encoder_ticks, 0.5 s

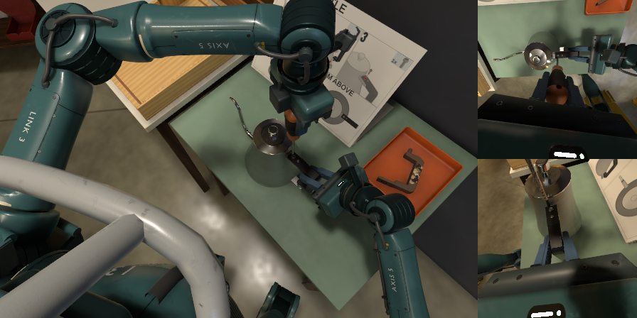R joints 13 30 -22 114 -116 67 -35, 438 -82 122, 30 73 -61, 92 -38 0, 22. L joints 105 8 -92 82 -75 93 33, 453 -27 312, 0 0 -100, -64 -77 0, 31. Torso joints 404. Base. Camera 181 -96 782, 32 26 -91, 42 -90 -11
2192,2392,1794,3344,733,2812,1645,22,3247,2144,1004,2976,1195,3101,2426,31,404,0,0,2048

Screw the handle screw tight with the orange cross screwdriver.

2190,2392,1795,3343,736,2810,1642,0,3289,2128,950,2968,1243,3061,3188,1,404,0,0,2048
